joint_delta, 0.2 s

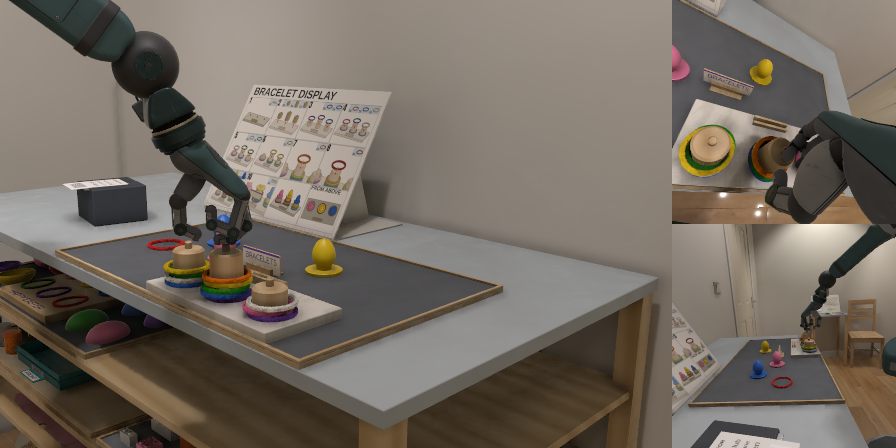R joints -16 1 127 29 7, 449 132 895, -24 0 -97, 96 18 -24, 6, tips 18 33 106, 18 63 108, 7 44 69. Torso joints 488. Base. Camera 551 -781 1135, 7 97 -23, 100 -7 0

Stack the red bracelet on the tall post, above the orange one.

R499500500500500499t500500500i500499500m500499503 B500500500
